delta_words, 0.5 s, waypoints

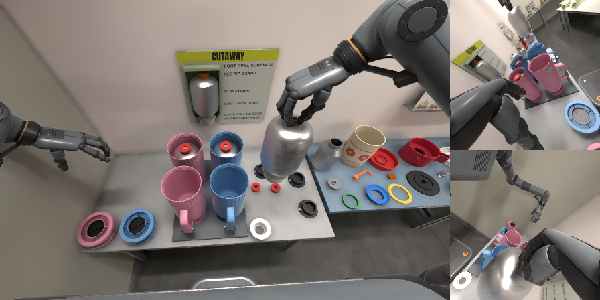R 163 308 328, -2 100 1, -100 -2 -2, 6, tips 17 35 123, 25 58 124, 6 57 124, -13 42 57. L -429 490 332, 0 100 1, -93 0 -37, 96, tips 17 13 122, 29 -106 123, 6 -107 125, -18 -107 121. Base. Camera 868, 0 79 61, 100 0 0

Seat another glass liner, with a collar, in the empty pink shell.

R left 188 up 8 near 12 tipnear 1 ccw 10 tipleft 1 close 6t502522491i499488495m500489495r500500500 L right 0 tipaway 0t500500500i500500500m500500500r500500500 B500500500
